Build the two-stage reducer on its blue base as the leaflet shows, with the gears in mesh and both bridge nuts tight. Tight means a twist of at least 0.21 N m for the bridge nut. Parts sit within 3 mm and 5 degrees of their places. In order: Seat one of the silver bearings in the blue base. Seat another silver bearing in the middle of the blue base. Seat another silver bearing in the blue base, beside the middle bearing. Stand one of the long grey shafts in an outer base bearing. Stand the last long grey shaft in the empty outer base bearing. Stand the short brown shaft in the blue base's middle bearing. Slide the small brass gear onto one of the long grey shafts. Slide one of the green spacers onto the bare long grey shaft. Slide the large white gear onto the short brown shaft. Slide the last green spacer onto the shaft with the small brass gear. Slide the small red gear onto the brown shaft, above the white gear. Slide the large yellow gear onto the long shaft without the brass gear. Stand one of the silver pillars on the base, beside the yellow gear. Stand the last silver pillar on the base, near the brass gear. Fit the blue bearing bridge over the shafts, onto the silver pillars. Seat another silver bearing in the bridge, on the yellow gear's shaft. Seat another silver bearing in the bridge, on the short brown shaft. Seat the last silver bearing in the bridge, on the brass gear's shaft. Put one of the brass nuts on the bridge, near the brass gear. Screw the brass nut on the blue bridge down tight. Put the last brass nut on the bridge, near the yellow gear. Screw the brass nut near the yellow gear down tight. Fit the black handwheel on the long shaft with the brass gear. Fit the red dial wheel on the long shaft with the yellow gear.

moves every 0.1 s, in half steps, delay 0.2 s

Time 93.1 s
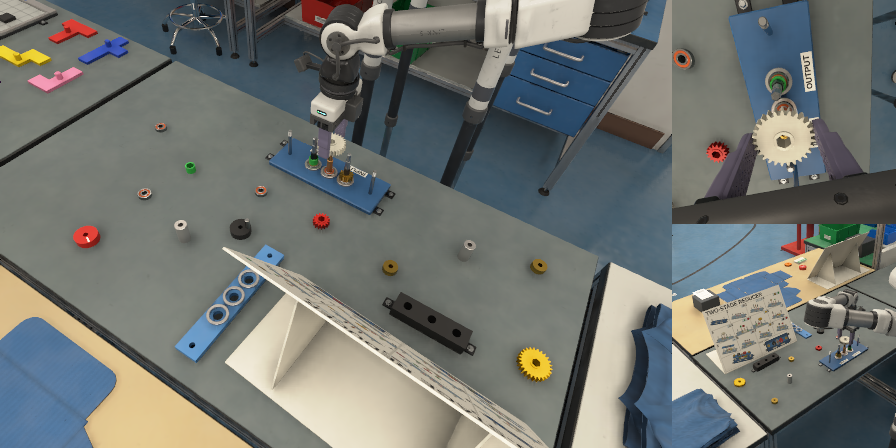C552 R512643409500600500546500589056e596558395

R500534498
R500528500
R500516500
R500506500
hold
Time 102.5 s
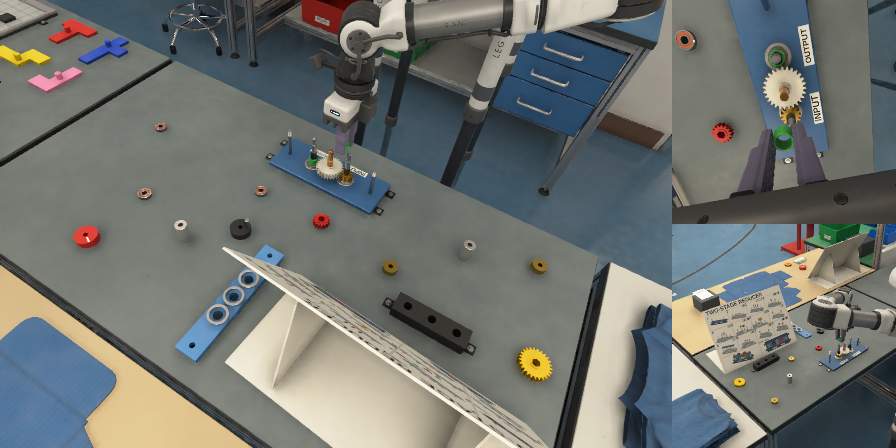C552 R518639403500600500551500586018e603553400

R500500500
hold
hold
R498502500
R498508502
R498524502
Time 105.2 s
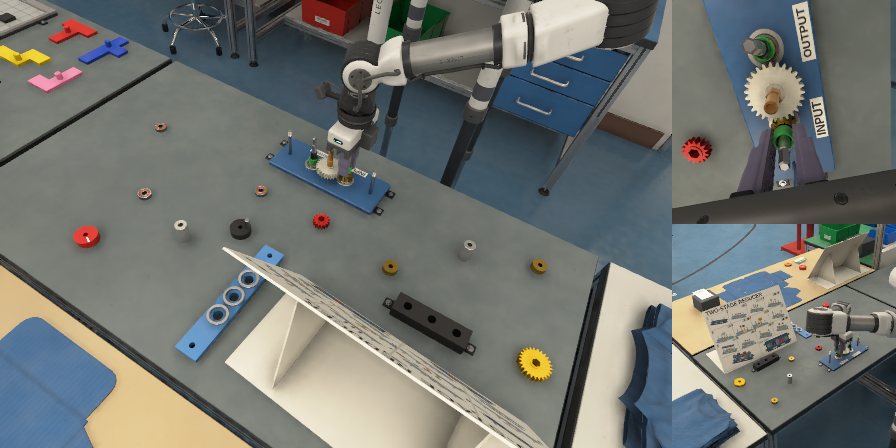C552 R520654404500600500551500586018e603561398

hold
R500502500500500500512
hold
hold
hold
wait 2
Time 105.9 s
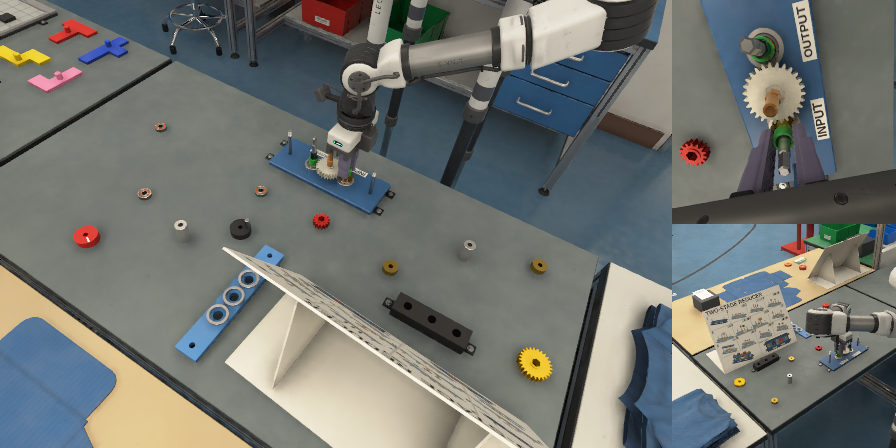C552 R520656404500600500551500586018e603562398

R500496500
R500480500
R500456500
R500424498
R499400496
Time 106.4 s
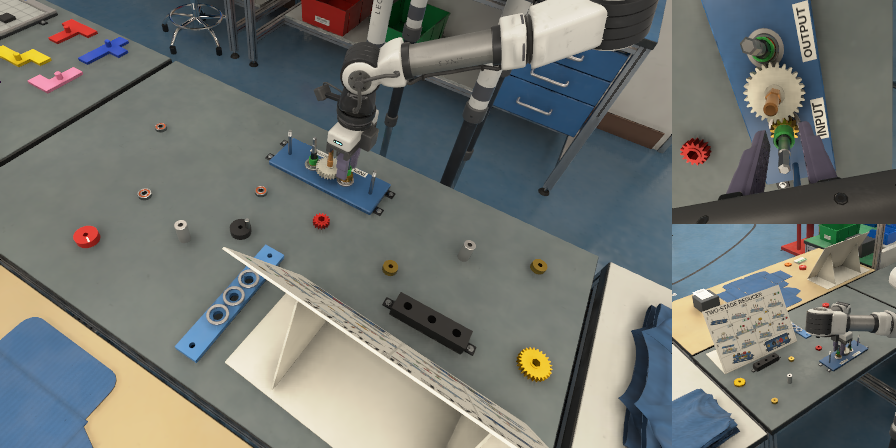C552 R520654404500600500551500586030e603561398

R498388492
R495390485500500500528e516468523
R483416463e498496502
R472454441e480502486
R468514431
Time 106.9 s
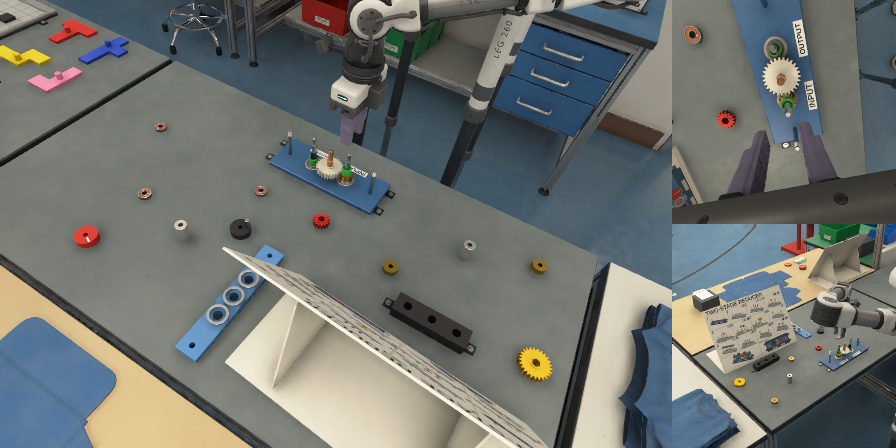C552 R520631402500600499551500586030e607548405

R468566433
R472594439
R475602444
R479604452
R480598457
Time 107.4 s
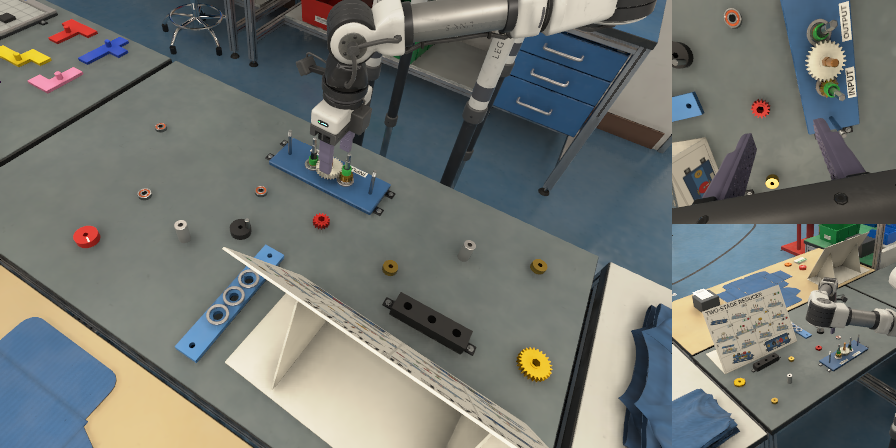C552 R513631387500600500551500586058e599555397

R488578474
R495554489
R499528496
hold
hold
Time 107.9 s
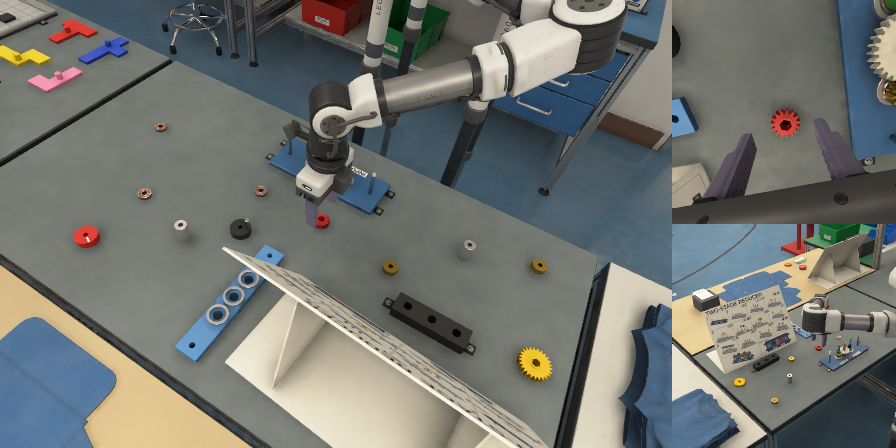C552 R508655376500600500551500586058e592568391

hold
R503512503500502500488
R505526503500504500500
R503530503500504500500
R500526500
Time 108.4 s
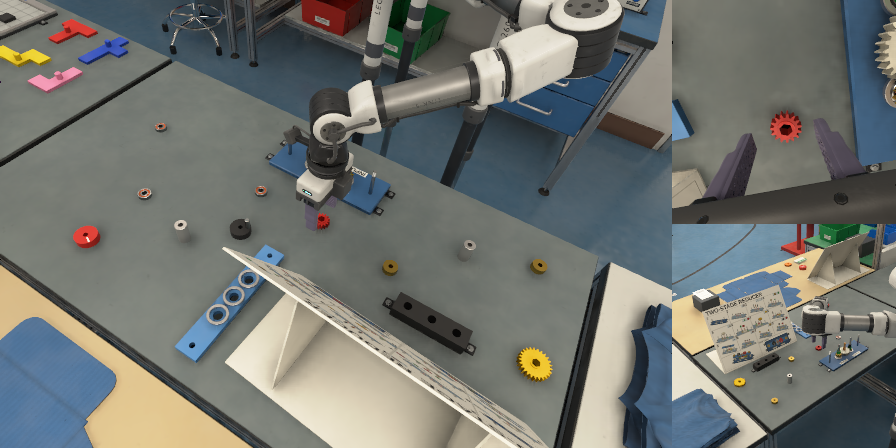C552 R508658376500600500552500585058e592569391

R500516500
R500508500
hold
hold
R500500500500500500460
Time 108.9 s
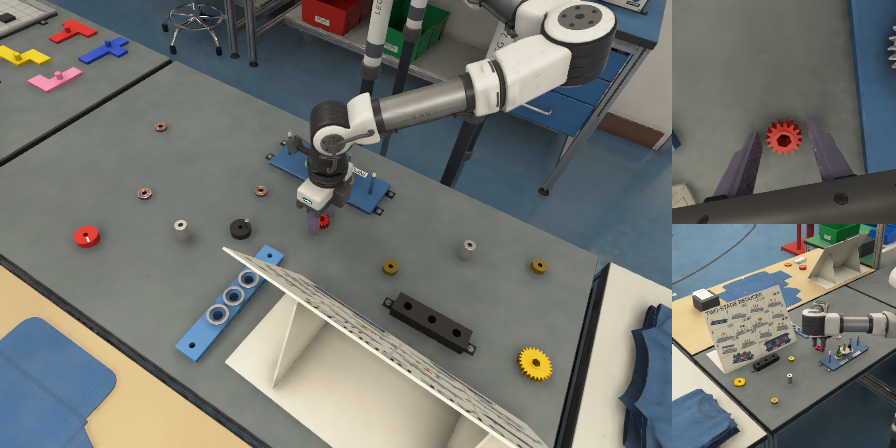C552 R509664377500600500553500585046e591573391

R500500500500500500460
R500500500500500500467
hold
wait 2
R500480502
R502458508
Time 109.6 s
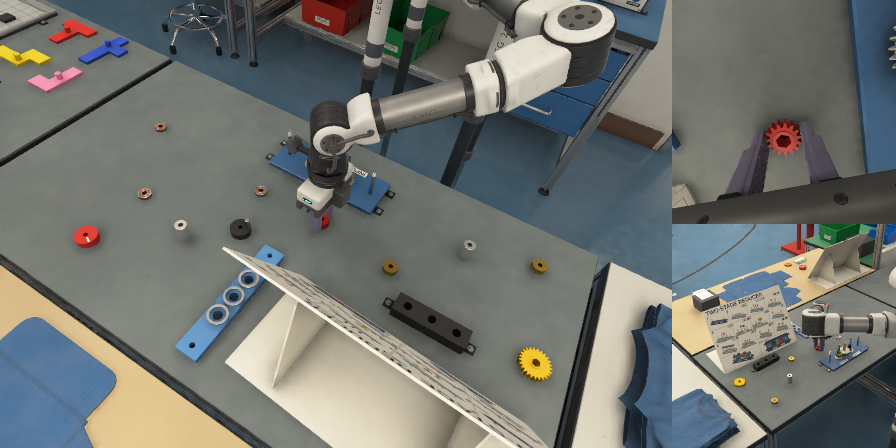C552 R508664376500600500553500585032e591573391

R503440532500502500500
R507430558500504500500
R510428578502506500500
R510436588502508500500
R509456594502508500500e517474512
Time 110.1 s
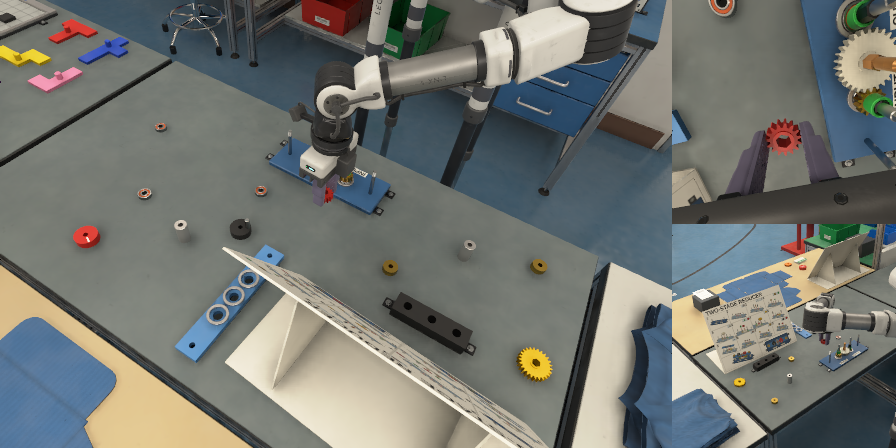C552 R509650385500600499555501583032e594565393

R511474592
R508494570502502500500
R504506544
R501508520
R499504506500502500500
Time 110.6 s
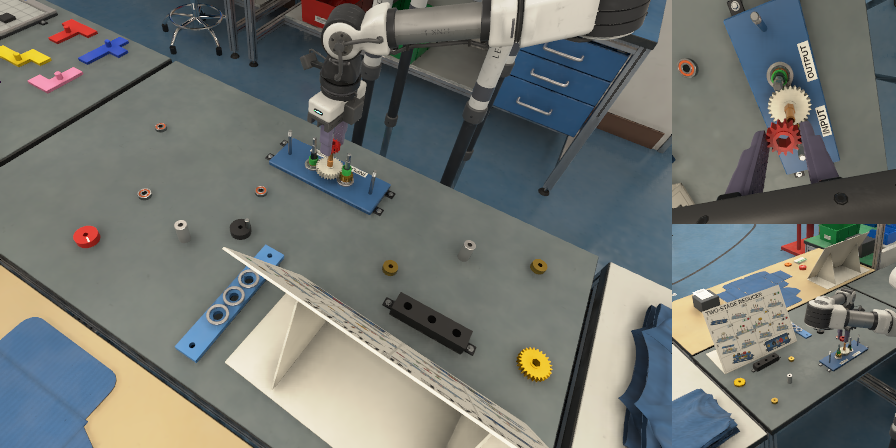C552 R512642407500600500559500581032e598558396

hold
R500500500500500500500
R500502500
R500514498
R500528498
R500534500
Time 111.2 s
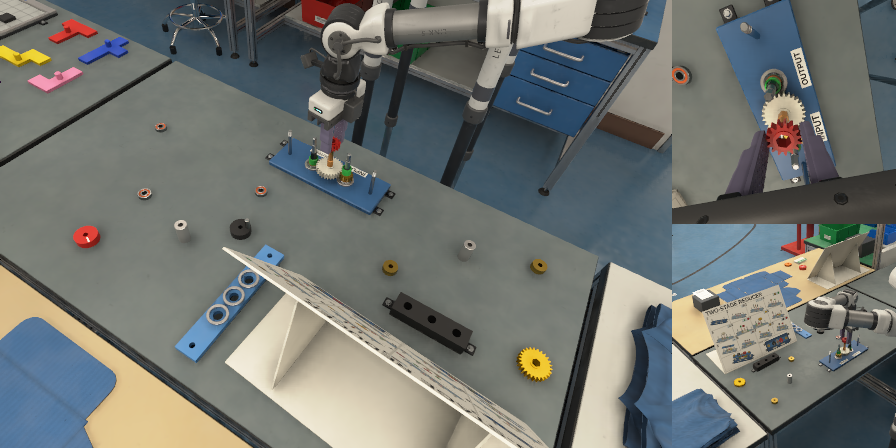C552 R512643409500600500560500580032e597558395

R500530500
R500518500
hold
hold
hold
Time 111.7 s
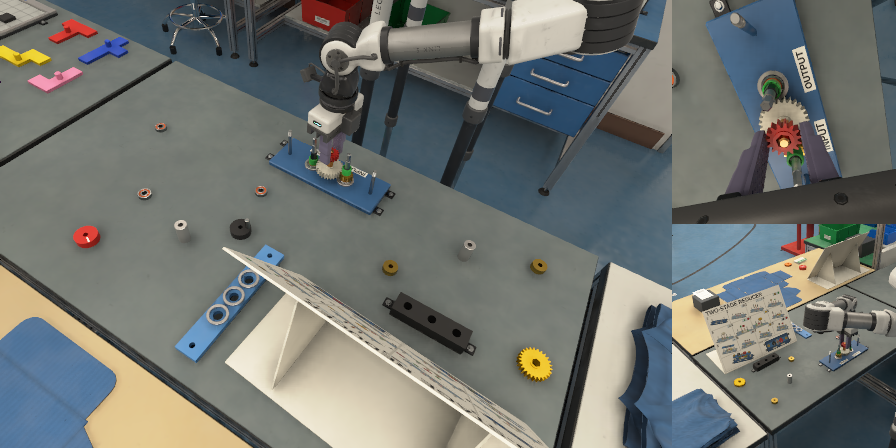C552 R512650409500600500559500580032e596562394

R500502500
R500506500
R500510500
R500510500
R500510500
R500510500
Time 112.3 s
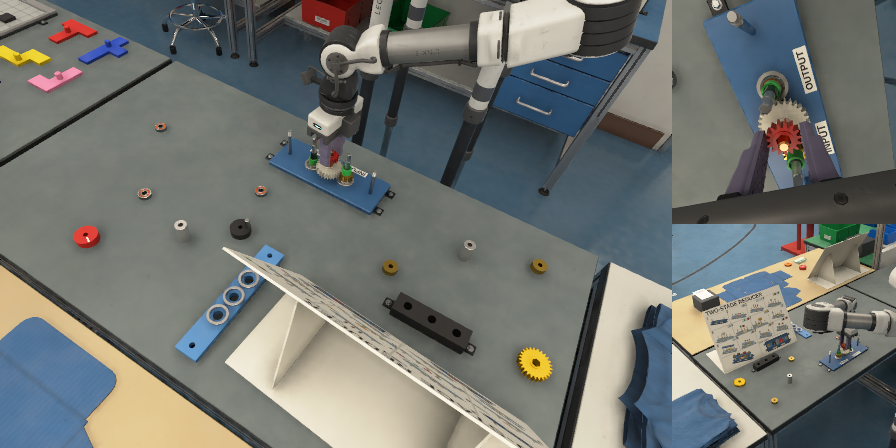C552 R512652409500600500559500580032e596563394

R500510500
R500510500
R500510500
R500510500
R502508500
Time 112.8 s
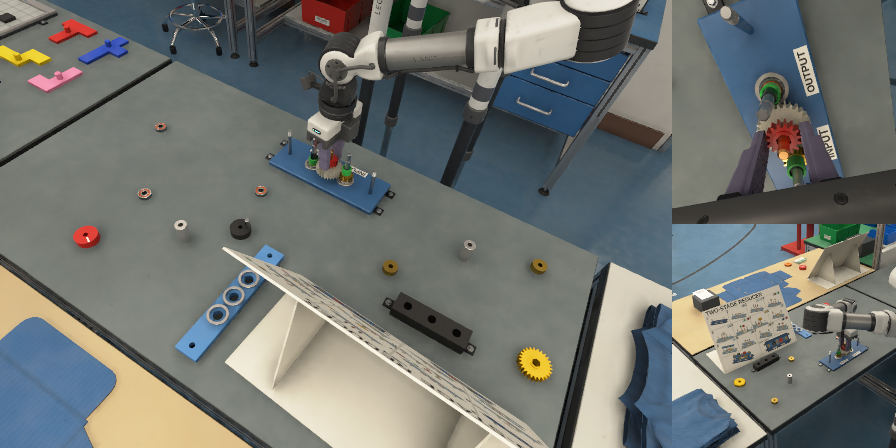C552 R512654409500600500560500580032e595564393

hold
hold
R500500500
hold
hold
hold
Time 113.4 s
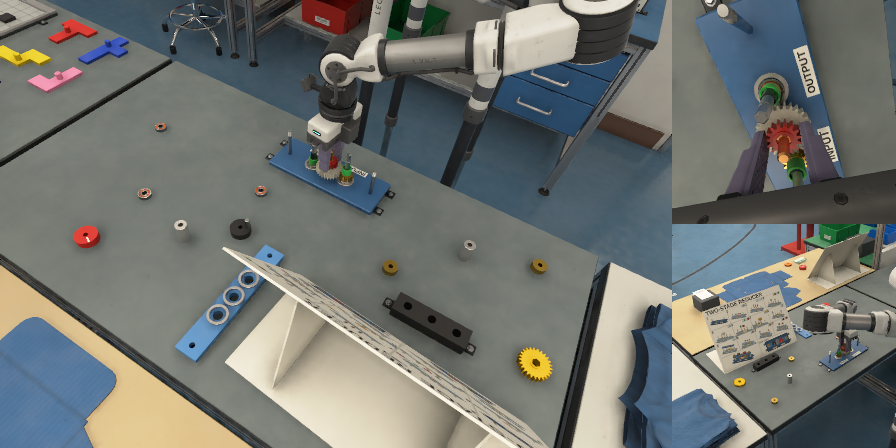C552 R512655409500600500559500580032e595565393

R500500500500500500512
hold
hold
hold
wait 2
R500492500
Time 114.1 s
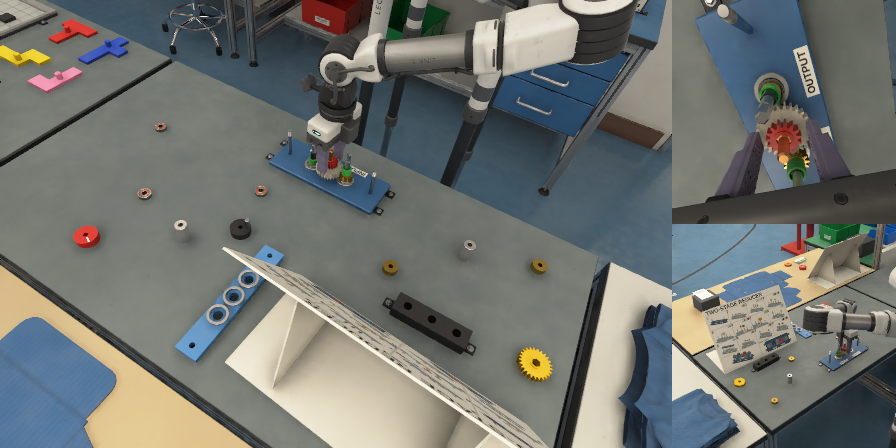C552 R512655409500600500559500580044e595565393

R502470500
R508446492500500500534
R521420475
R538418452
R561446427
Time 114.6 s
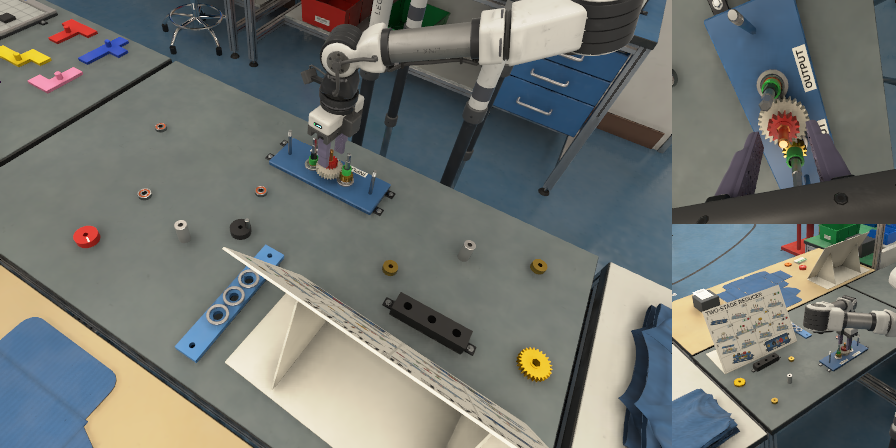C552 R512649408500600500559500580044e597561395

R576478409
R580494400
R580500400
R582504401
R583508403
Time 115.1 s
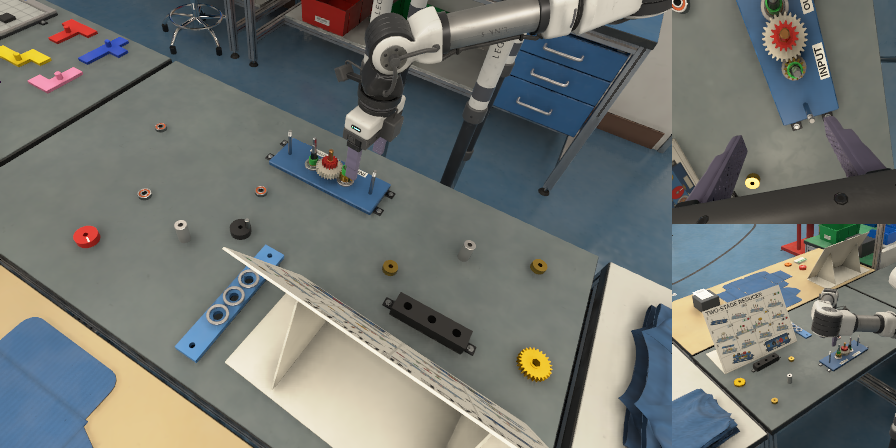C552 R527637391500600500559500580078e614554407

R581512404
R578514402
R580518402
R581522404
R579526404
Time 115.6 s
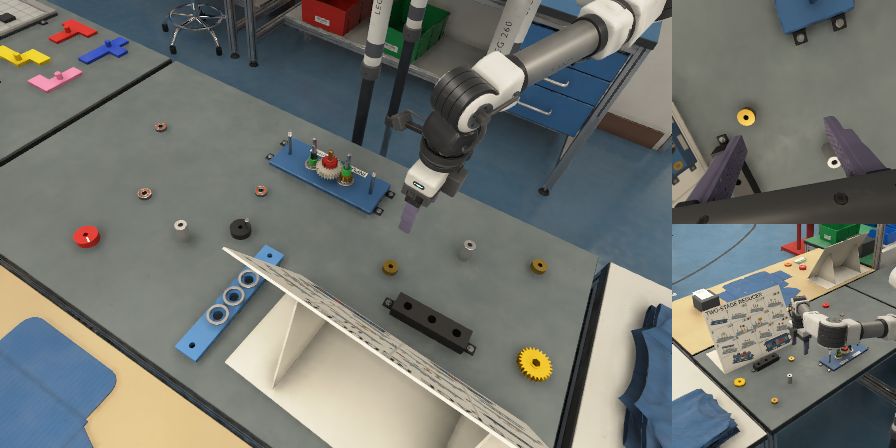C552 R549638365500600501560499580078e622559413

R579526404498500498500
R578526402
R578526402
R579528404
R577528405
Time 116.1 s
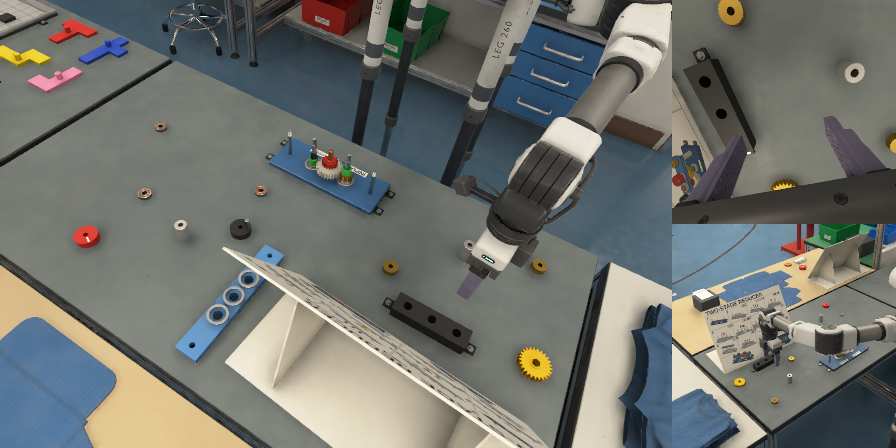C552 R571644339500600501560499580078e620567410

R575528405
R563530418
R538538450
R516538478
hold
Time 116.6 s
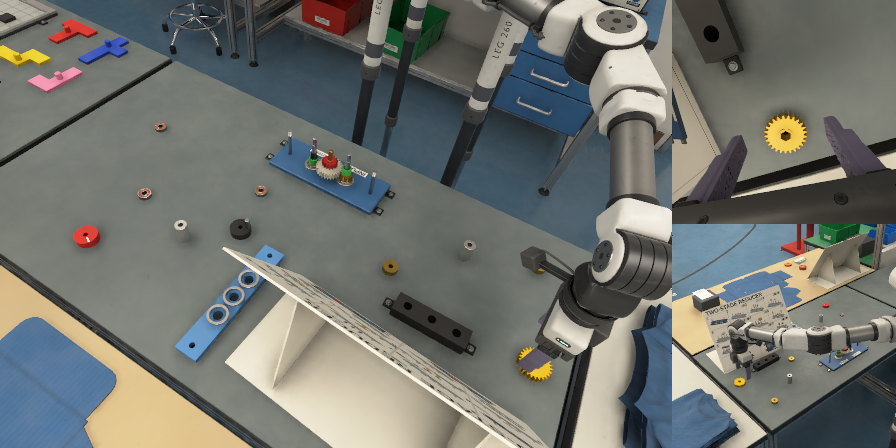C552 R594653312499600501560499580078e607578399

R499504496
R498500498
hold
hold
R502508502498476500488
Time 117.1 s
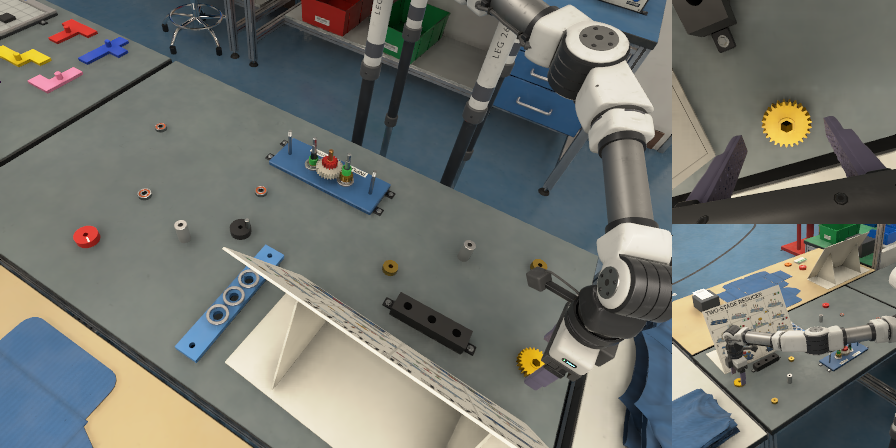C552 R596657309500600501560500580078e604582397

R503518505498458500500
R503528505500470500500
R502532502
R500524500500498500500
R500510500500500500460
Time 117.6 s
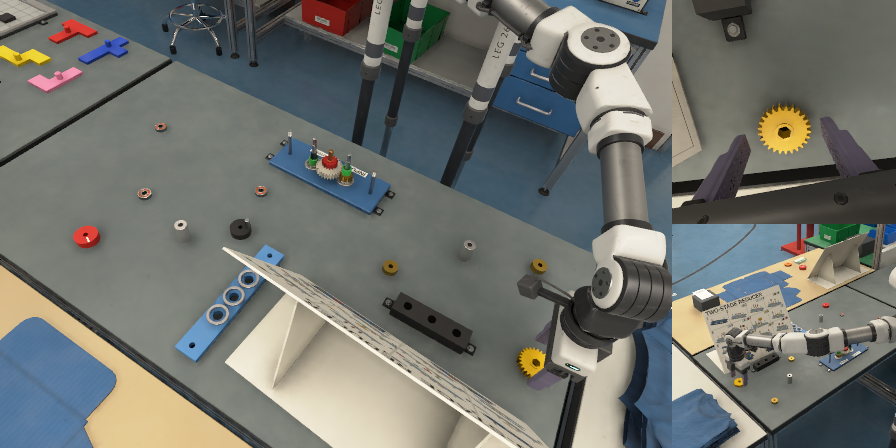C552 R596660309500600500544500590071e605583397

R500502500500500500460
R500500500500500500460
R500500500500500500490
R500500500500500500490
R500500500500500500490
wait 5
R495476505500502500500
R487454513
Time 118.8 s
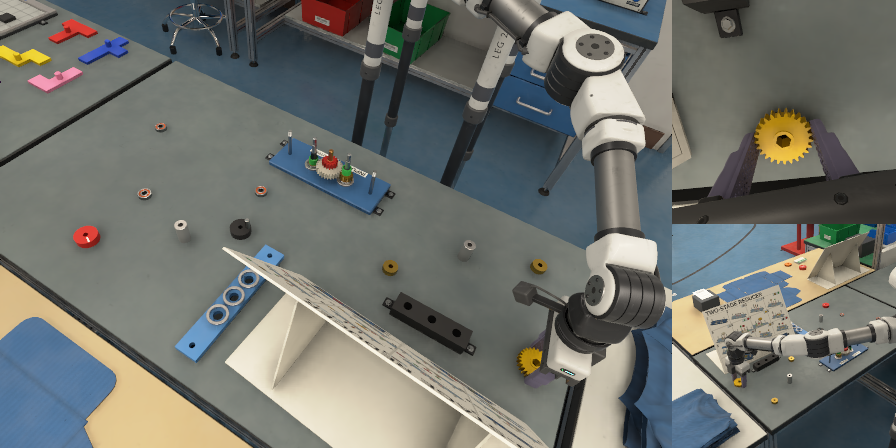C552 R596664310500600500542500591052e604585397

R464448541500506500500
R436458572500510500500
R421466588500514500500
R418470592502516502500
R418472592502518502500
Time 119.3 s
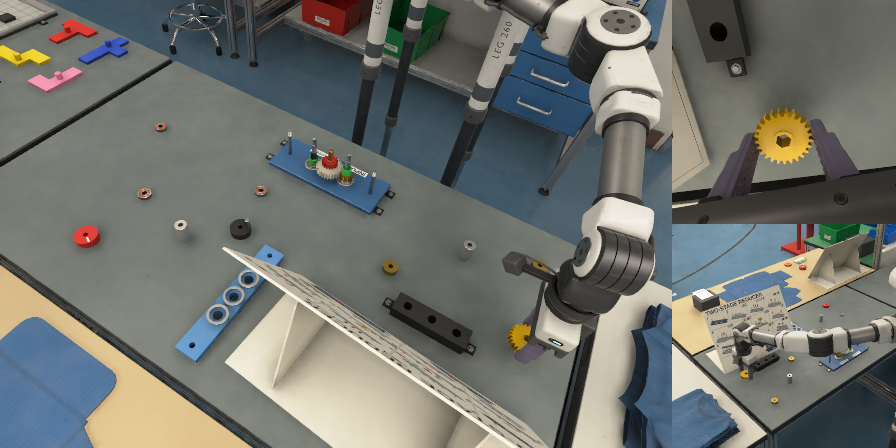C552 R589655318501600499546501589052e613576403

R417474593502520502500
R417474595502520502500
R418474592502520502500
R418472592502522502500
R417474593502522500500e498480502
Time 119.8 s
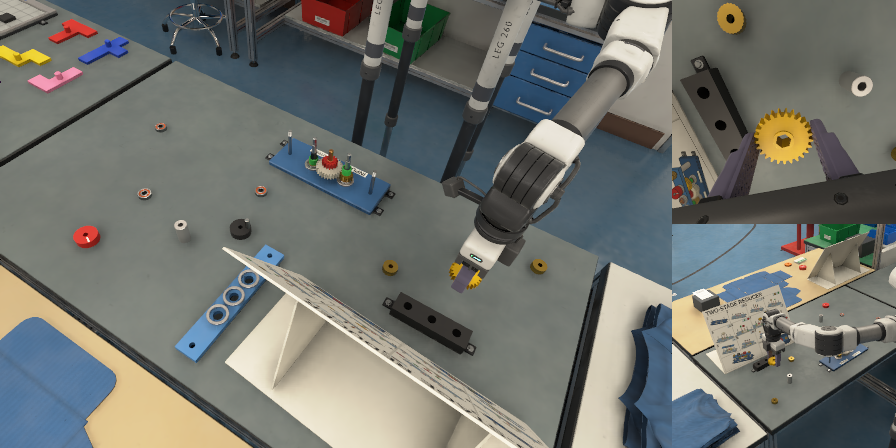C552 R568648340500600499559500581052e621566411

R417476593502522500500
R417480593502522502500
R417484593500522502500
R417486593500522500500
R417492595502520500500
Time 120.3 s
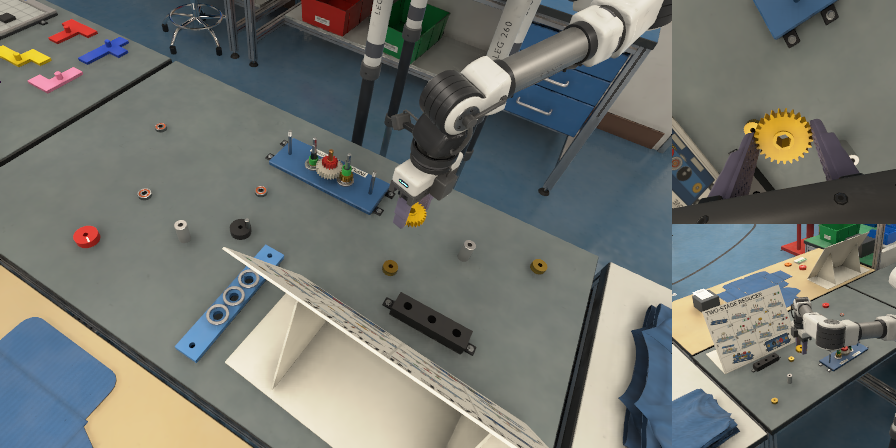C552 R544641368500600500575500566052e620560411

R415496595502520500500
R415498595500518502500
R417500593500516502500
R418500592502516500500
R423502587502514500500
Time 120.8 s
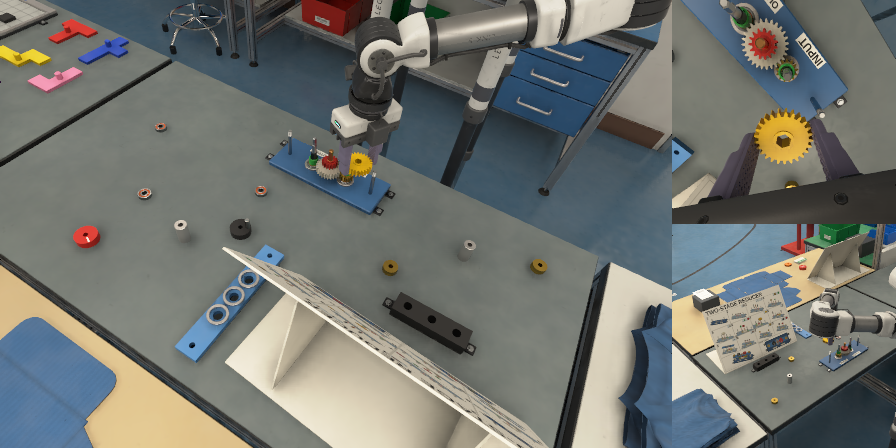C552 R521639393500600499586500551052e608557402

R441506567
R463510543500504502500
R484508520
R495502505
hold
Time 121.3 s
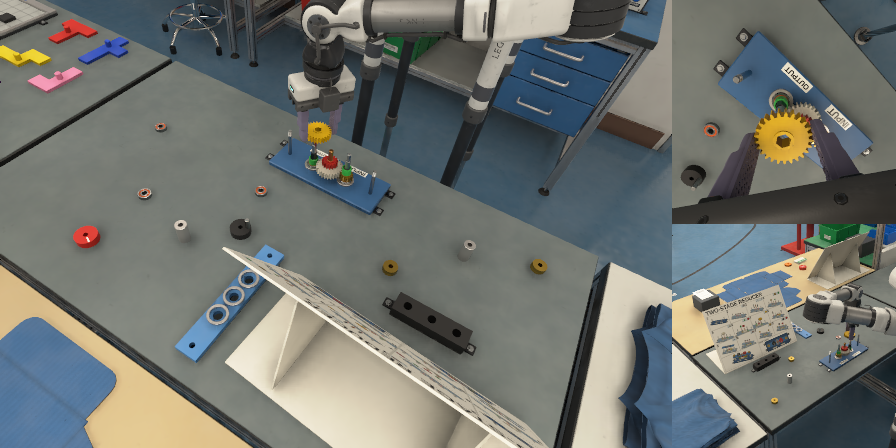C552 R504640413500600500591500542052e588558392

hold
R500512498500502500500
R499526496500506500500
R500534498
R502536500
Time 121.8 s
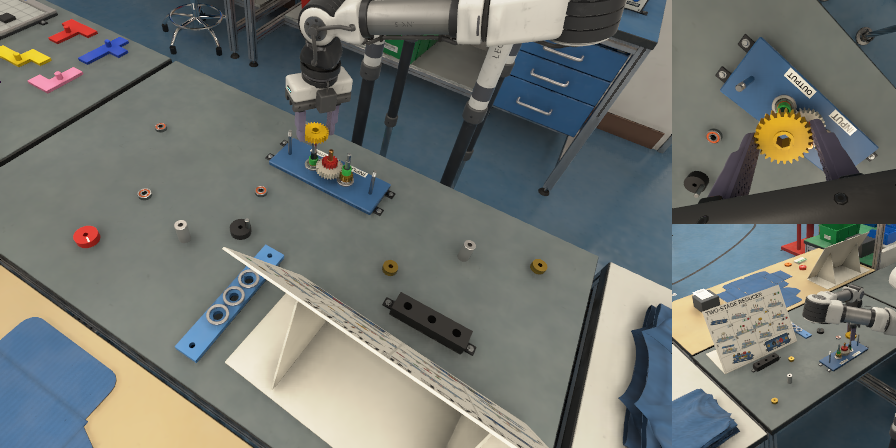C552 R503642413500600500591500540052e587558391

R502534500
R500528500
R500516500
R500504500
hold
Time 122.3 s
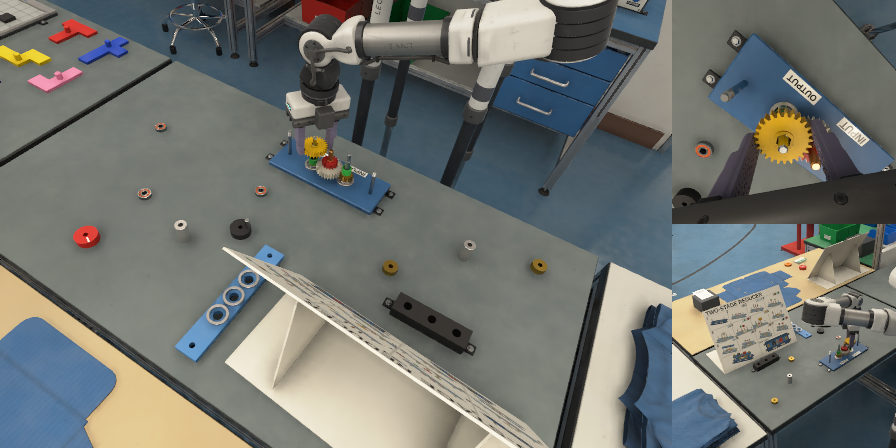C552 R503650413500600500592500539052e586563390

hold
R500500500
R500504500
R500508500
R500508500500506500500
R500506500500512500500
R500508500
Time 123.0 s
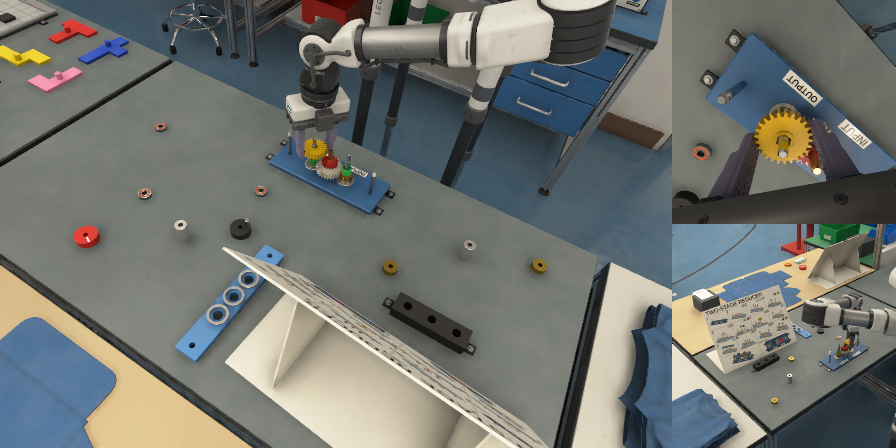C552 R503652413500600500592500539052e585564390

R500510500
R500512500
R500512500
R500510500
R500510500e498512498
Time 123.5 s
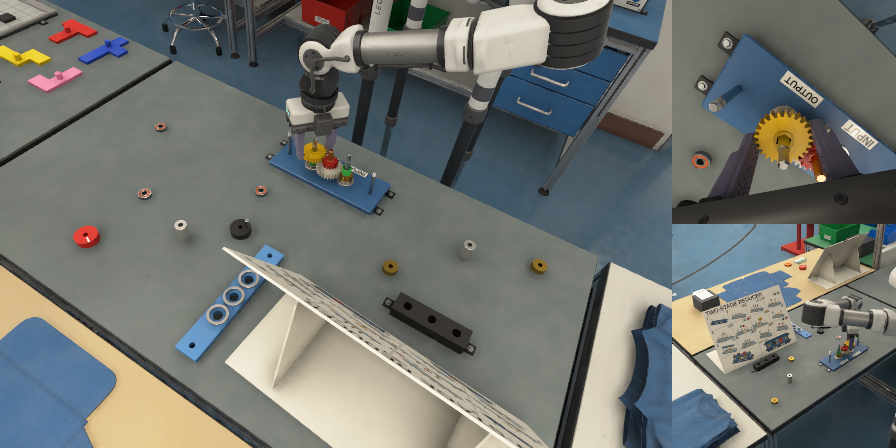C552 R503654413500600500594500534052e585565389

Re502512500
R500500500
hold
hold
hold
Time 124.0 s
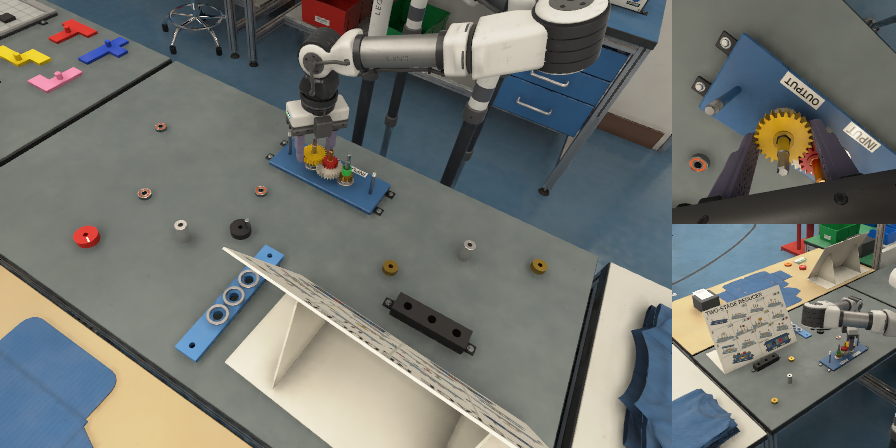C552 R503655413500600500594500534052e585567389

hold
hold
R500500500500500500512
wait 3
R500498500
R500480500
R498456498
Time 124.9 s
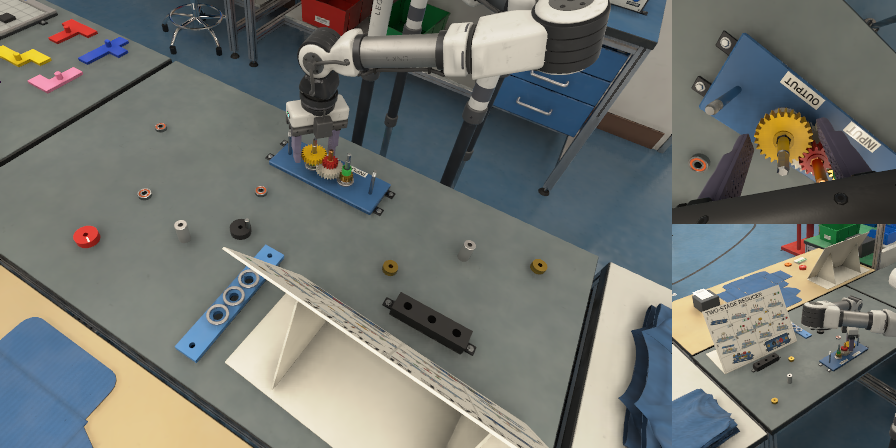C552 R503655413500600500594500534064e585567389

R487428489
R472410476502498500482
R447424455502496500500
R426452435500496500500
R413480423500496498500
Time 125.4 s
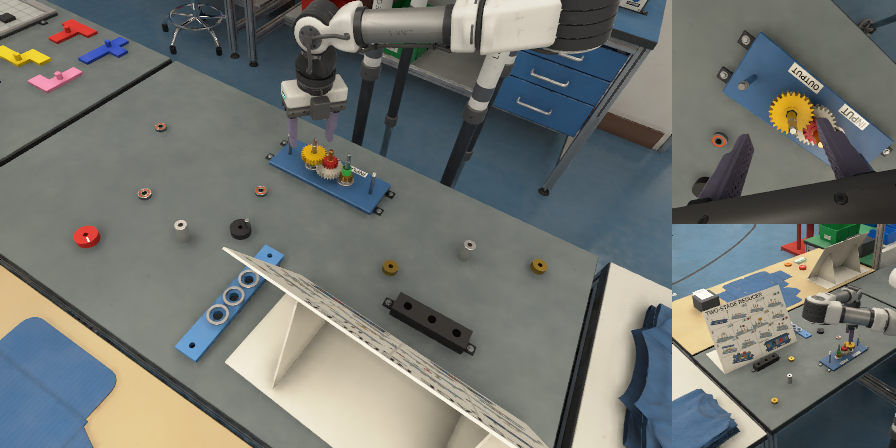C552 R500641411500600500594500535064e585559390

R408496420500494500500
R408502420500494500500
R410502418498494500500
R410502418498494500500
R408504420498494500500
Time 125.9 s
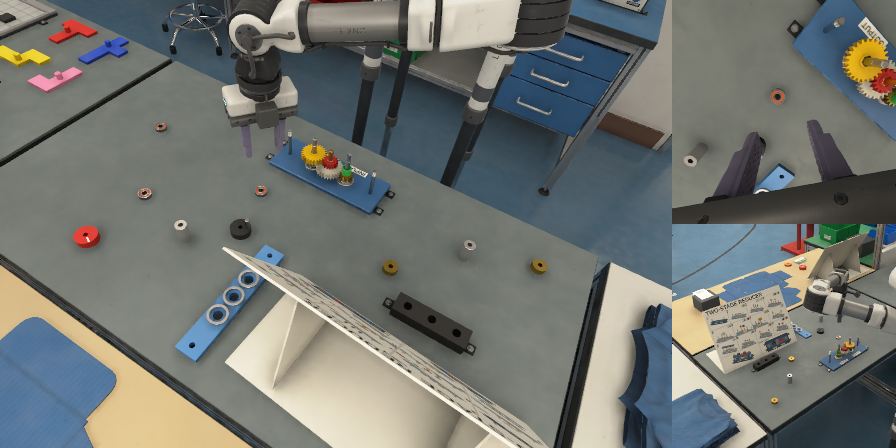C552 R478634391500600501592499539046e566560386

R408508420498494500500
R410518422498494500500
R425546433
R446574451498498500500
R469576470498498500500
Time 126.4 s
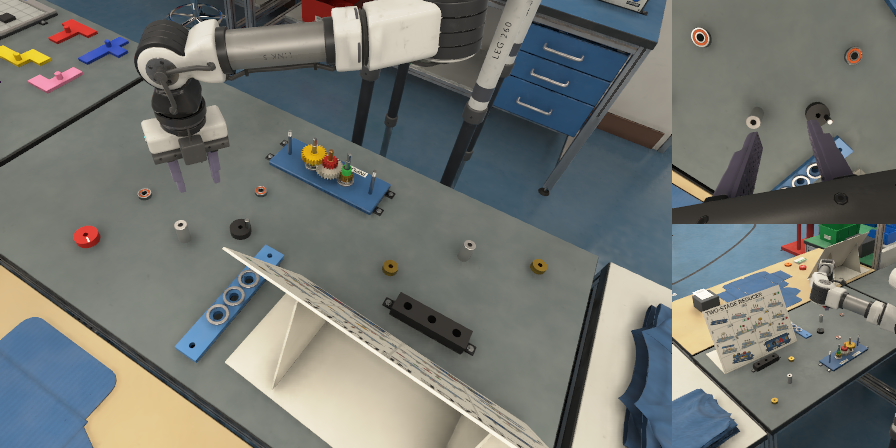C552 R453636369501600501590499544046e540566387

R489560488
R499532496
R500510500
R500502500
hold
